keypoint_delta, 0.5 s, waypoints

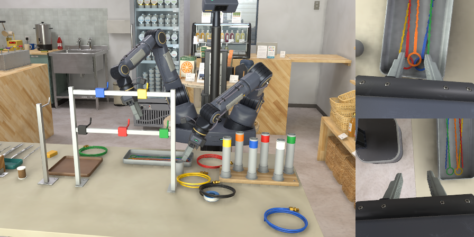R -183 468 1713, 37 93 -4, -11 0 -99, 48. L 33 607 1542, -47 88 4, 9 1 100, 38. Base. Camera 632, 0 27 96, 100 0 0

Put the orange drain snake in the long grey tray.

R501499499499501502499502502 L500434500504500541497500461 B501500500
